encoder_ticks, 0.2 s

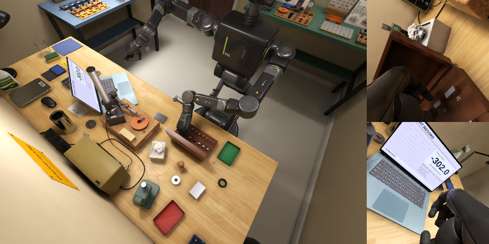R joints 51 97 -53 119 50 -75 65, 377 -538 981, -6 -18 -98, 80 -59 6, 13, tips 17 27 107, 17 67 108, 6 43 75, -10 40 66, -22 39 60. L joints 72 4 -94 78 29 -94 73, 518 0 821, 0 39 -92, -100 -2 -1, 6, tips 15 -32 124, 16 -62 126, 7 -44 74, -10 -40 66, -21 -40 59. Torso joints 297. Base. Camera 943 254 1712, -45 -30 -84, -60 80 4
2627,3147,1443,3399,2623,1200,2784,13,17,27,107,17,67,108,6,43,75,-10,40,66,-22,39,60,2864,2088,973,2939,2382,984,2882,6,15,-32,124,16,-62,126,7,-44,74,-10,-40,66,-21,-40,59,297,0,0,2048

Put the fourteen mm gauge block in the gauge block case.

2628,3148,1444,3400,2623,1198,2784,13,17,27,107,17,67,108,6,43,75,-10,40,66,-21,39,59,2896,2153,973,3054,2405,985,2856,5,15,-32,124,15,-61,126,6,-44,74,-10,-40,66,-21,-40,59,297,0,0,2048
